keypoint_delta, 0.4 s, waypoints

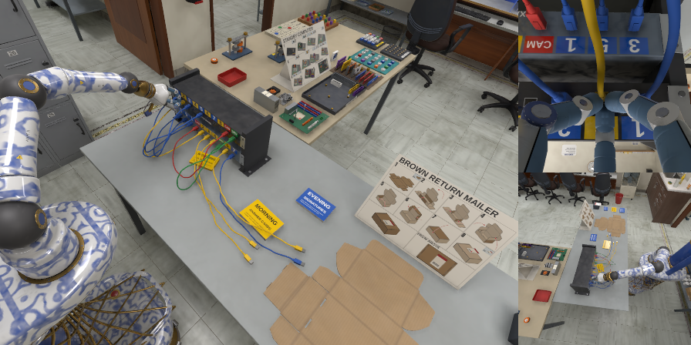R -296 757 1011, 50 67 55, -42 -36 83, 2, tips 0 -11 146, 9 4 147, -5 3 147. Base. Camera 944, 6 77 64, 100 -8 0

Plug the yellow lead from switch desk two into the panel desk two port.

R507505507498496506502499499t500505498i492497496m508496495 B500500500
